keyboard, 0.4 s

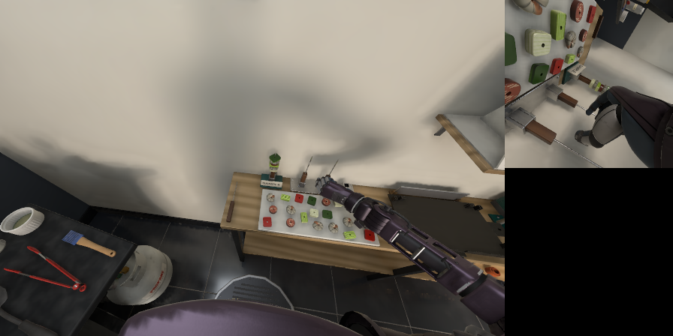R 264 519 348, 11 32 94, -99 1 11, 19, tips 13 18 105, 13 61 105, 6 37 62, -8 34 55, -18 33 50. Base. Head 8 52. Camera 648, 0 79 62, 100 0 0

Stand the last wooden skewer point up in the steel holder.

> a71 f17 s7 k16 j2
